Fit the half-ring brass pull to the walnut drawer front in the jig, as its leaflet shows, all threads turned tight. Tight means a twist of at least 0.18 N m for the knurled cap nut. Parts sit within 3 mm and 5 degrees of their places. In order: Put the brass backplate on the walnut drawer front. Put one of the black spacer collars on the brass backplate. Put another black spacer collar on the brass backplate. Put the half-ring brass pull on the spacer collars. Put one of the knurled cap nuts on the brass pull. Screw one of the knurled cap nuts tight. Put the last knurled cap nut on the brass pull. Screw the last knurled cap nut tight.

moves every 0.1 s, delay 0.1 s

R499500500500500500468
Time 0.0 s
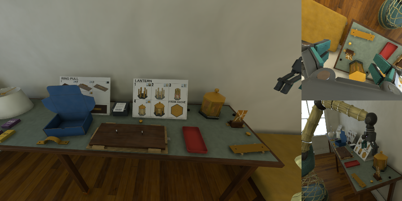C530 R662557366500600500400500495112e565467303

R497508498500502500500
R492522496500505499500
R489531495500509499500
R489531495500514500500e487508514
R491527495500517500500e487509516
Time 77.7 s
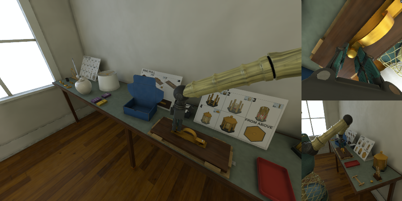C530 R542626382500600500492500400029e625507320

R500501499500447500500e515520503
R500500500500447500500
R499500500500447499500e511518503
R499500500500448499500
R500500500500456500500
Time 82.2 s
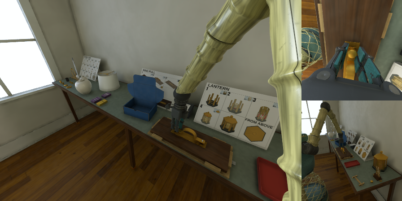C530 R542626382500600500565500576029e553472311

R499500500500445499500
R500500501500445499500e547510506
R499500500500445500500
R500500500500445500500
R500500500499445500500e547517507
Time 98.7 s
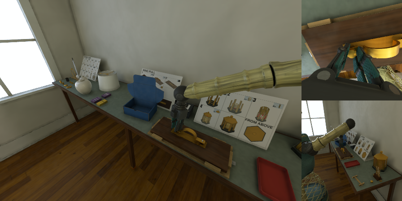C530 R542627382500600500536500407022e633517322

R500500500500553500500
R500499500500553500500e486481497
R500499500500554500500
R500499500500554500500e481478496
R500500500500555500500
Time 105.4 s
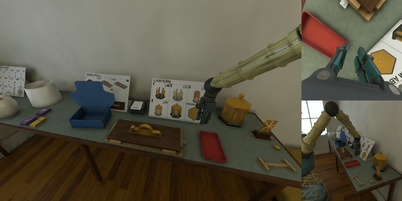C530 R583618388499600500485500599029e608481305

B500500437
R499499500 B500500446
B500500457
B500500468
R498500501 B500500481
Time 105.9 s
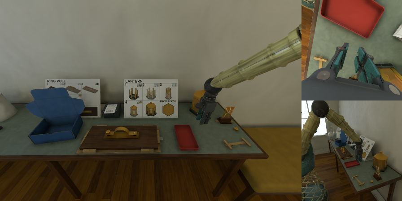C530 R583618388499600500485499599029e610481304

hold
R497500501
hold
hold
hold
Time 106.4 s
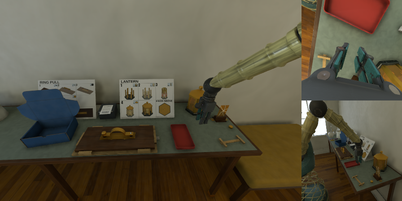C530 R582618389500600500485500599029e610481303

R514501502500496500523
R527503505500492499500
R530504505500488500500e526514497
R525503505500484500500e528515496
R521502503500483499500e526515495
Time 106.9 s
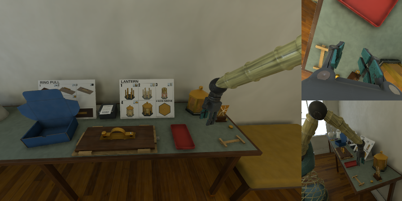C530 R592620390499600500471500596052e617484301

R519502503500483499500e523514496
R520502503500482500500
R520502503500482500500
R519502503500483499500
R518501504500483499500
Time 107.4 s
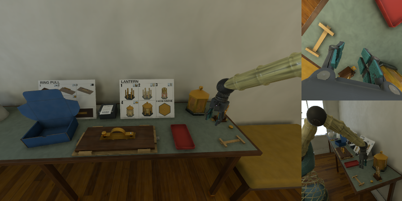C530 R603621392500600500441500581052e631492299

R518501503500482500500e521516494
R519502503500482500500e522517494
R520503503500483499500e519516495
R518502504500483499500e516515495
R517501503500482500500
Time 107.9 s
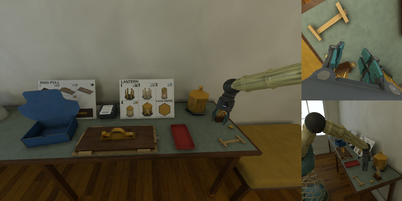C530 R614622394500600500418500557052e641500296

R519502503500482500500
R519503503500483500500
R518503504500483499500
R518503503500483499500e514515496
R518503502500482500500
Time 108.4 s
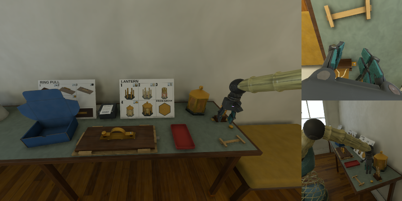C530 R624623396500600500404500526052e649508293

R519504503500482500500
R519505503500483500500
R521507504500483499500
R524509505501484499500e512518498
R521515504500489500500
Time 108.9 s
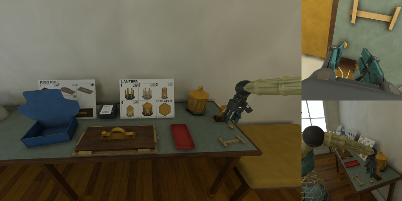C530 R636627398500600500400500493052e656516291

R516518502500494500500
R507512501
R501503500
hold
hold
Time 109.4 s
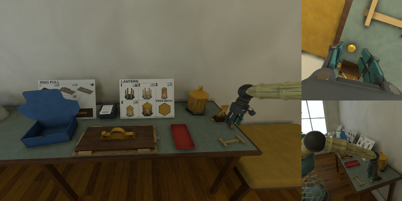C530 R641633399500600500401500485052e659522292

R501508497
R502516495
R501517497
R500513499e503508503
R499507499e502505501
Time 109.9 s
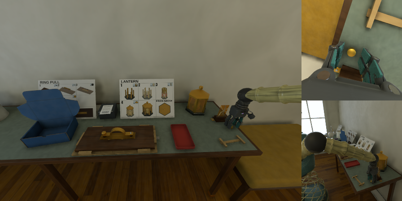C530 R642639397500600500401500485052e659524293

R500502499e501501500
hold
hold
R499500500500500500460
hold
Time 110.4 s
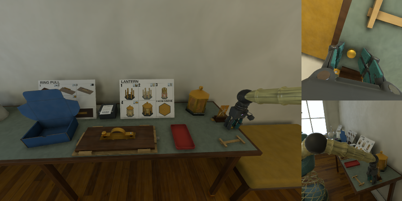C530 R642640397500600500401500485052e660525293

hold
hold
hold
hold
hold
R498484499
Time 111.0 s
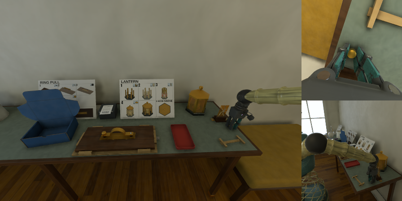C530 R642640397500600500401500485023e660525293

R493469498
R479462495500497499500e496483490
R465465492500495499500e494483492
R455473491500492500500e491482496
R451480490499488500500e490484500
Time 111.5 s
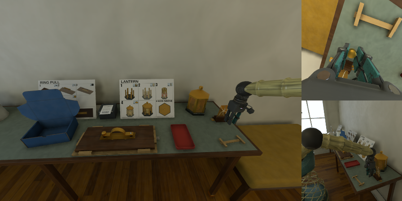C530 R631625395501600501402501480023e658518289

R451487489499485500500e491488503
R452491490500483501500e491491505
R454493490500482501500e492493506
R455493491500482500500e491494508
R455495491499481500500e490494510
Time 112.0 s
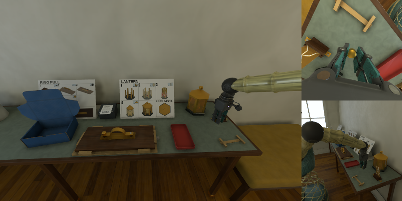C530 R606619390501600501412501452023e653511290

R456495490499481501500e489494511
R457495491500482501500e489494510
R456495491500482501500e488494511
R456495490500481500500e487494513
R457494491500482500500e486494513
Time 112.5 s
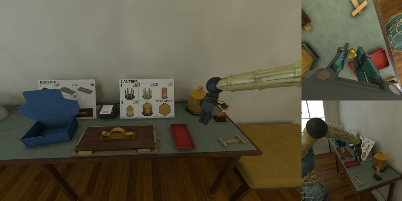C530 R582616385501600500434501425023e646507296

R457495491500482501500e485494514
R457495490499481501500e484494515
R457495490500481500500e483494515
R456495491500482500500e482495515
R456494491500482501500e481495516
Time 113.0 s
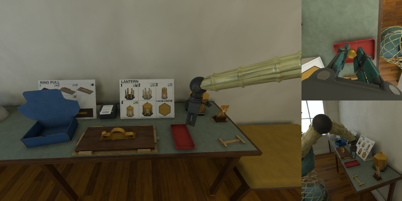C530 R559614380501600501464501407023e637503304

R457495491500482501500e480495516
R457495491500482501500e479496516
R457495490499482500500e478497517
R457495491499482500500e477497518
R456495491500481501500e476496517
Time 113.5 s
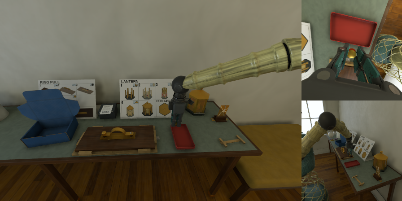C530 R535611375501600500498500400023e625500313

R457495491500481501500e476497516
R457494490500482501500e475498516
R457495490500482500500e474499517
R457495491500482500500
R455496491500482501500
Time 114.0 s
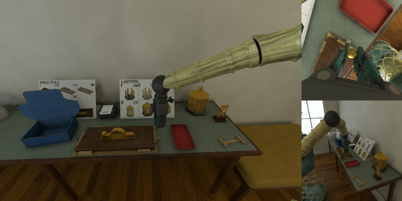C530 R512608370501600500532500405023e611498323

R453496490500483501500e468501517
R451498490500484500500e464502518
R449503489500486500500e460502518
R452510490500490501500e459504518
R459517491500494501500e462507517
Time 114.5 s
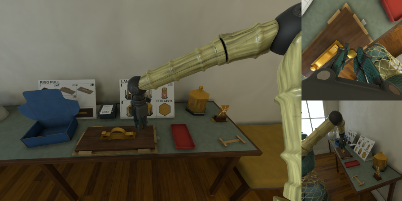C530 R486608365501600500559500419023e591498332

R474523494500497501500
R488524497
R498515500500500501500
R500505500
hold
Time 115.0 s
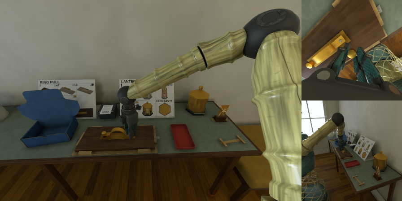C530 R476618363500600500562500422023e578501339

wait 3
R501500500
hold
R501500500
hold
hold
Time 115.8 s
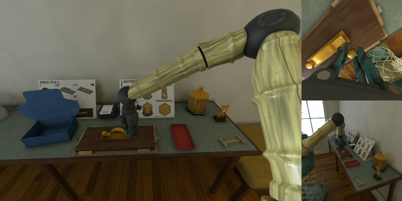C530 R476618363500600500562500422023e578502339

R496501509
R493503518
R491507523
R492508523e491513511
R494510515e493512510
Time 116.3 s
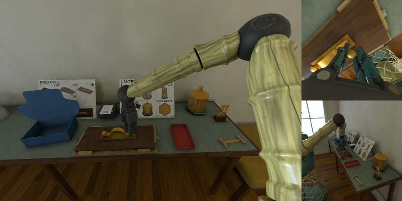C530 R474620369500600500562500422023e576504341

R497512508
R498508502
R499502500
hold
hold
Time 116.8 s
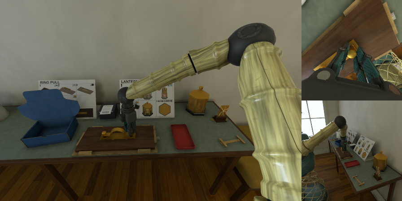C530 R472624374500600500562500422023e573508345

hold
R500501500
R500502500
R500503500
R500504500
R500506499
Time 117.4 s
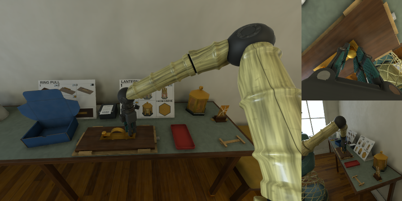C530 R472625374500600500562500422023e573508345

R500506499
R500500500
hold
hold
hold
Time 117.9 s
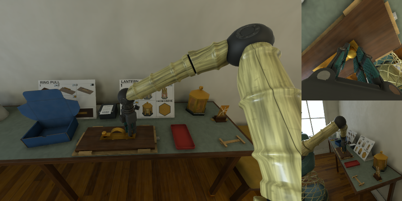C530 R472626374500600500562500422023e573509345

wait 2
R501500499500523500500
R501500499500546500500e483479488
R500500499500555499500
R500500499500556500500
R501500499500556500500e473475482
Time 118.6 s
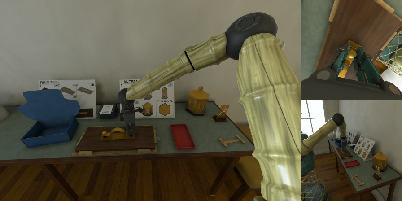C530 R472626374500600500513500401023e567501341

R501500499499556500500
R501500499499556500500
R501500499500556499500e465477477
R501500499500556499500
R501500499500556499500
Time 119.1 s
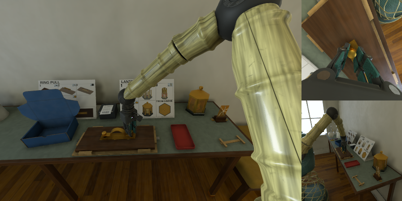C530 R472626374499600500420499440022e551488330

R501500499500555499500
R501500499500555499500e461485476
R501500499500556499500
R501500499500556499500
R501500499500553499500
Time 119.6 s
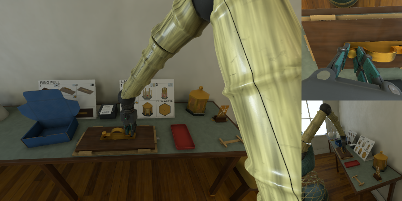C530 R472626374499600500408499539022e531480317

R501500499500550499500e469496480
R501500499500548499500e485499491
R501500499500548500500e493500496
R501500499500548500500e498500499
R501500499500549500500e498500499
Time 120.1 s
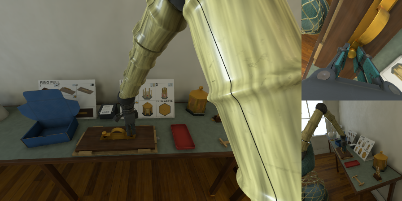C530 R472626374500600500477500597022e518477309

R501500499500544500500e500500500
R501500499500526500500
R501500499500504500510
R501500499500476499507e518502512
R501500499499454499500
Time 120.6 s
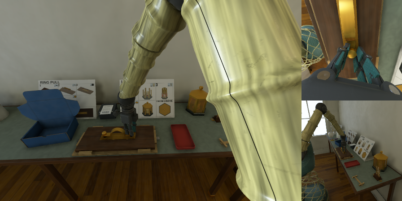C530 R472626374500600501534499594025e518477309

R501500501499446500500
R500500500500445500500e540511525
R499500500500445500500
R500500500500445500500
R500500500500445500500e538518525
